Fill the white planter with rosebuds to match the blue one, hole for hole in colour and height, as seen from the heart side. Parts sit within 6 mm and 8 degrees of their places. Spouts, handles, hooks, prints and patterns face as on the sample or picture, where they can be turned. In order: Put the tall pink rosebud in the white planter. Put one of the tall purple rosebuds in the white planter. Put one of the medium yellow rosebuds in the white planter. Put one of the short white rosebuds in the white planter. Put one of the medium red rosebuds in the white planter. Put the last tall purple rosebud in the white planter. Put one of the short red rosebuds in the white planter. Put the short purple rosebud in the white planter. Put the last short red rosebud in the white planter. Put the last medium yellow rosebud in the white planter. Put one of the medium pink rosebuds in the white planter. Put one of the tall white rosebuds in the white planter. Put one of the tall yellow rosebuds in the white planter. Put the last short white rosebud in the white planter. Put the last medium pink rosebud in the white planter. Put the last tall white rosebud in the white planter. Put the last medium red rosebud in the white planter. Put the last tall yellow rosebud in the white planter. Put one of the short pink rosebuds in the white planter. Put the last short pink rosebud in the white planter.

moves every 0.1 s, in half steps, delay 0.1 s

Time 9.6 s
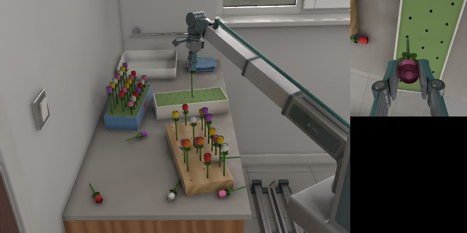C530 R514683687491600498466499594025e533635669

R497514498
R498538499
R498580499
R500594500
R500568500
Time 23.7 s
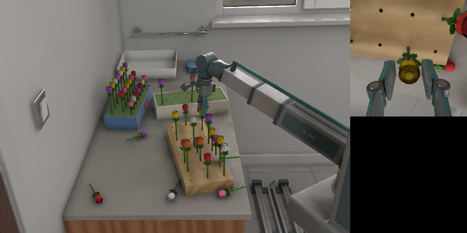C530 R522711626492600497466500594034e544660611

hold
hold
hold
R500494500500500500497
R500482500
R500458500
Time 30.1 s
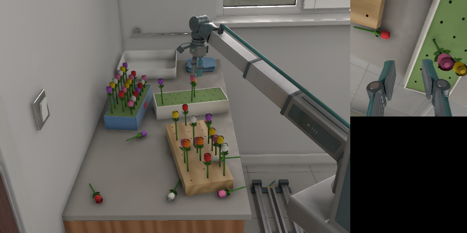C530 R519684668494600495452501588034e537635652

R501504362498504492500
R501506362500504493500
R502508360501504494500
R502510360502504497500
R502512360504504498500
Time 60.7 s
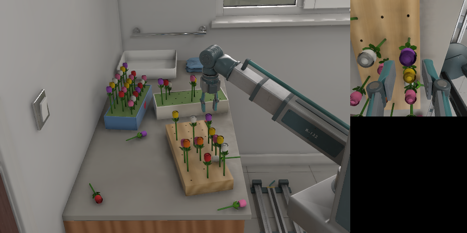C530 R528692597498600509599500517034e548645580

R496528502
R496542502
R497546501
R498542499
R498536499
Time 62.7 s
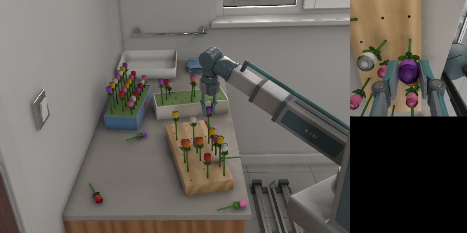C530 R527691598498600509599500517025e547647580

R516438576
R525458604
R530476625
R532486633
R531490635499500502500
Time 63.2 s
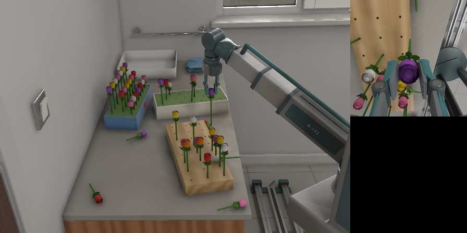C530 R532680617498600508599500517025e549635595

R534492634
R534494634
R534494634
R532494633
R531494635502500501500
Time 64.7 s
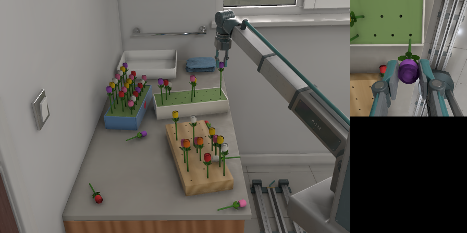C530 R550683691496600508598502517025e563634665

R500504500
hold
hold
R500508504
R501514510
R501522510
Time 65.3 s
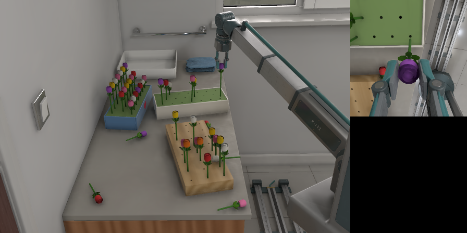C530 R550685691496600509598502517025e563636666

R500524507
R499530502
R500536500
R500542500
R500542500
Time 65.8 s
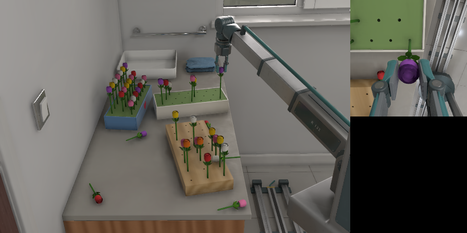C530 R550691692496600509598502517025e563641667

R500536500
R500528500
R500518500
hold
hold
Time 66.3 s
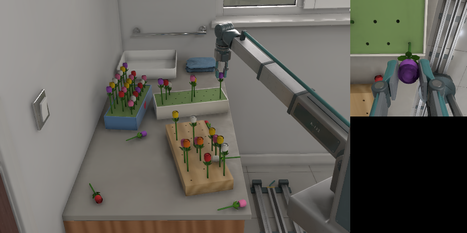C530 R550697693496600509598502517025e563647666

R500502500500500500509
hold
hold
hold
hold
hold
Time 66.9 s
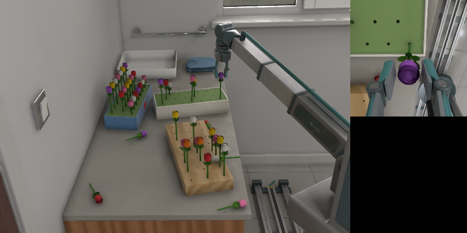C530 R550698693496600509598502517034e563648666

R500498500
R500486500
R499470497
R498450487497500501500
R493442475496500500500
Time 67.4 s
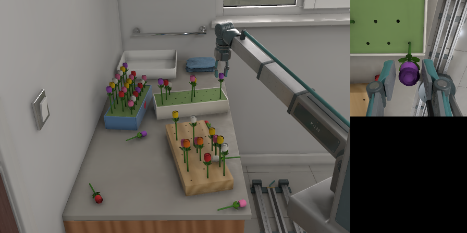C530 R550696692496600509598502517034e563646666

R484460452489500499500
R472492433483500497500
R457540422472500496500
R447574424467500493500
R438596432466500492500
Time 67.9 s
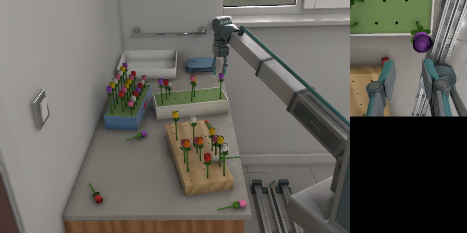C530 R546690682497600500598503517034e559641662

R429600439467498493500
R428596445473498494500
R433590452480498495500
R451572465487498495500
R471554479490500497500
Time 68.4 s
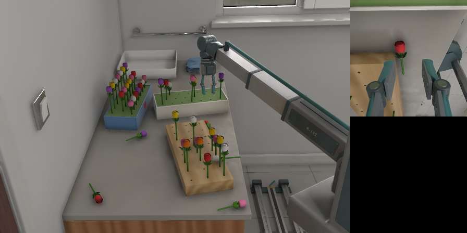C530 R531711669503598478598501518034e544660661

R487530490495500497500
R497514498
hold
hold
R501508489505500503500
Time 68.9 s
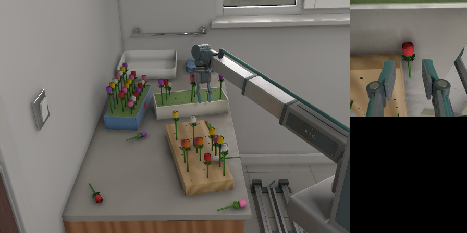C530 R528718667505596474598500518034e539667661

R503516479510498503500
R505528471512498502500
R505534471512498502500
R503542474511498501500
R503546474510498503500
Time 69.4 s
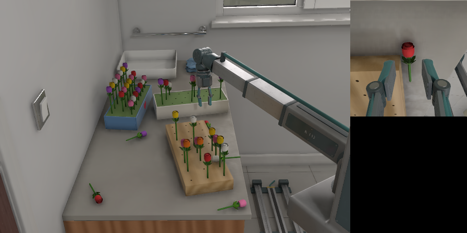C530 R528721663504598480598500519034e541670654

R502548476508498502500
R504548477508500502500
R503546479509500501500
R502546480
R501544482506498501500
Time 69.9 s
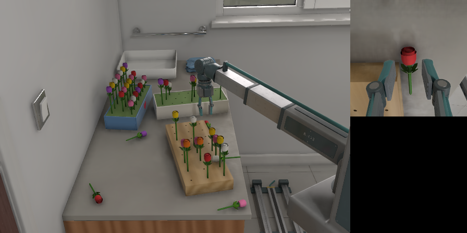C530 R529732658502599486598500520034e543678646

R501540487
R501536489
R501532494
R502526497
R501522498
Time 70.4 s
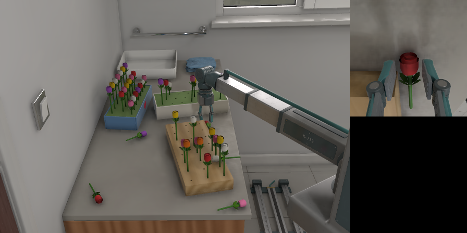C530 R529740655502599489598500520034e544685641

R501514498
R500510500
hold
R500502500500500500488
hold
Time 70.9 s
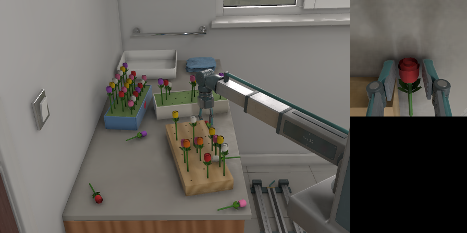C530 R529743654502599489598500520034e544688641

hold
hold
R500498500
R499486502
R498468503
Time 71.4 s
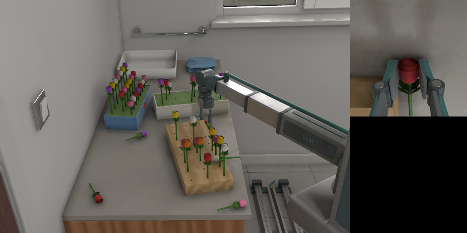C530 R529743654502599489598500520025e544688641

R499438506503502499500
R497410510505504499500
R488388516521512491500
R474382525539520483500
R452392532558528480500
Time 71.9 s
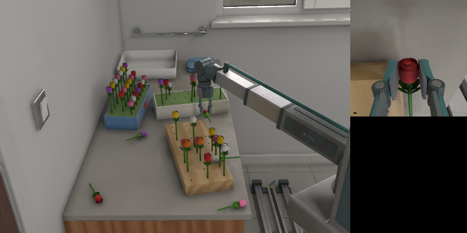C530 R528727657504600496599497517025e543676641

R432406539571530481500
R419422546579528483500
R414436550581524487500
R415446553581518491500
R417452556581512496500
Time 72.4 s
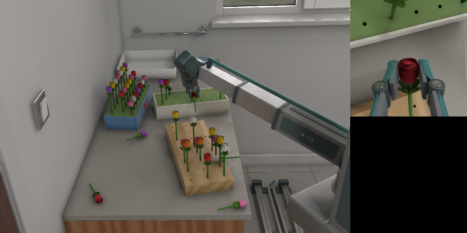C530 R514709666521588543598482490025e522664626

R422460564582504498500
R429466572581498500500
R440476585579490504500
R453484598575484506500
R473488611570478506500
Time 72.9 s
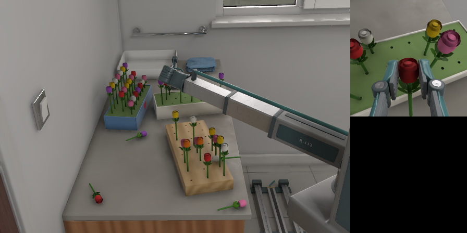C530 R498701681522549584598491480025e506674618

R489492620566474506500
R502498617557472505500
R510506607545474503500
R510518575530480501500
R509526544518488501500
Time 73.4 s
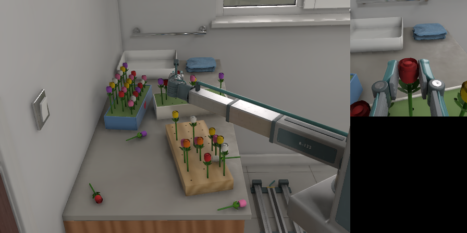C530 R497699704504510599600500496025e512693630

R505522519
hold
R502504501500498500500
hold
hold
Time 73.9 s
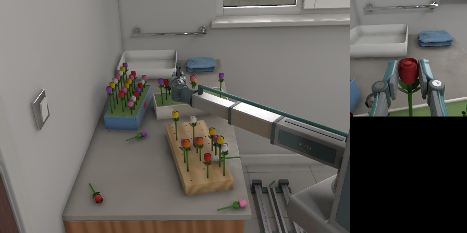C530 R497703708500505600600500500025e515700634

hold
R500508500
R501516498
R501522498
R501526498
R500530500
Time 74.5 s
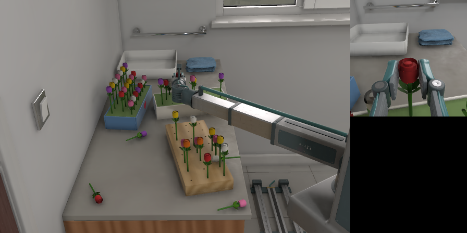C530 R498705708500505600600500500025e516702634

R500538500
R500542500
R500542500
R500534500
R500528500
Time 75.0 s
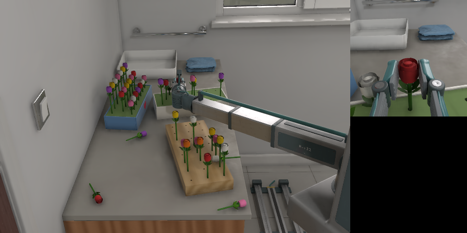C530 R498712708500505600600500500025e516708634

hold
R500510500
hold
hold
R500500500500500500509
hold
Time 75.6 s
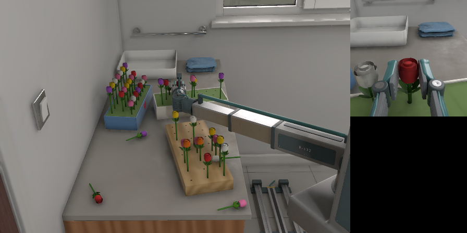C530 R498716708500505600600500500025e516712634

hold
hold
R499498497
R500488493
R501472482499502502500
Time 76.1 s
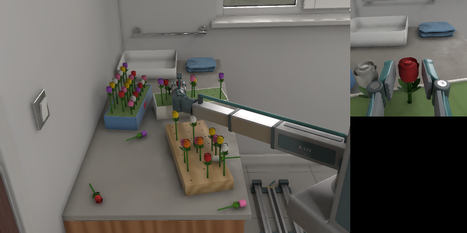C530 R498716708500505600600500500034e516712634

R500446463488506514500
R502428441473512526500
R498430416458518538500
R493452395446522545500
R487484386440524549500
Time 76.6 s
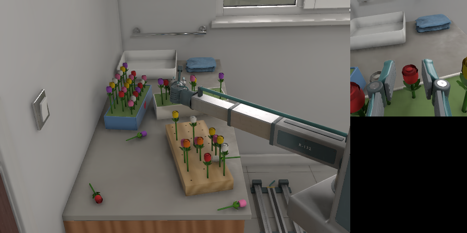C530 R498705699504517598599512494034e514696627

R480510387436524547500
R473528395435524546500
R466538402431522544500
R459544410431522541500
R452548415429520540500
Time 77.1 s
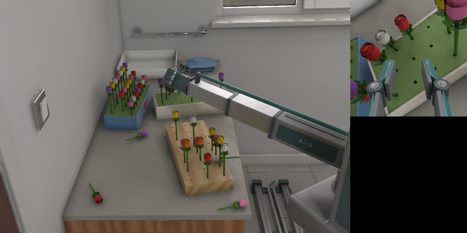C530 R493706676506560579587536466034e509675616

R446550421428518537500
R442552425425516535500
R436552427424514532500
R431552428422512531500
R423552428423508530500
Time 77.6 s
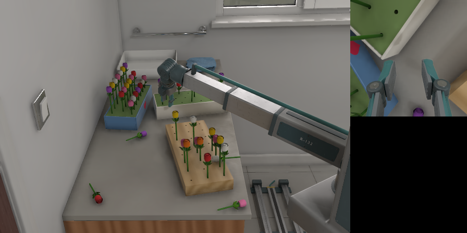C530 R482717659493592538571532437034e505668622

R419554428423506530500
R413554427427504527500
R415554431435502525500
R435550449451500518500
R461546471468500512500
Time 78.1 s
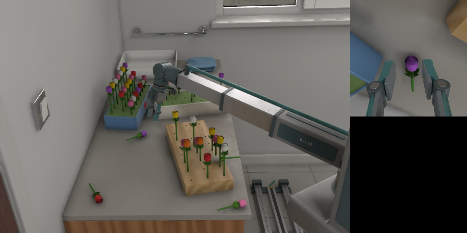C530 R464727643473595487564508423034e499676634

R483530490
hold
hold
hold
hold
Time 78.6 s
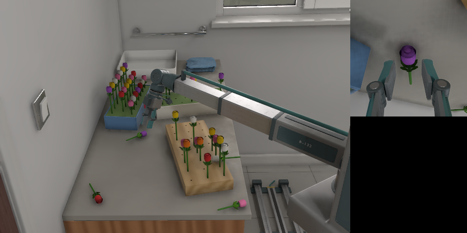C530 R459733639468591474563500423034e496683637

hold
R493514496500498500500
R486526492500496500500
R480540486
R480546486
R485544487500498500500
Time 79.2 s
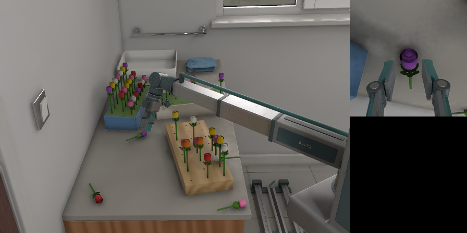C530 R457737637469591474565500424034e495686637

R487536490
R491522492
R496512495
hold
R500502500500500500489
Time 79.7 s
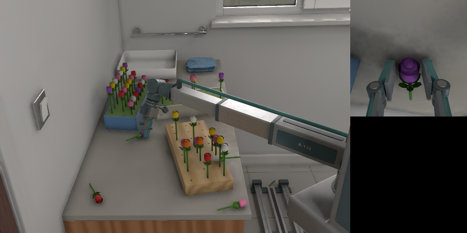C530 R455743636469591473565500424034e492692635

hold
hold
hold
R502498501
R506484506498502499500
R513466510497506498497
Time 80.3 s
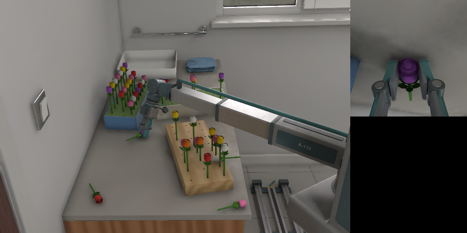C530 R455743636469591473565500424025e492692635

R521438516489518496500
R528416523482530495500
R533394531473546491500
R538384534466558487500
R539378536459566483500
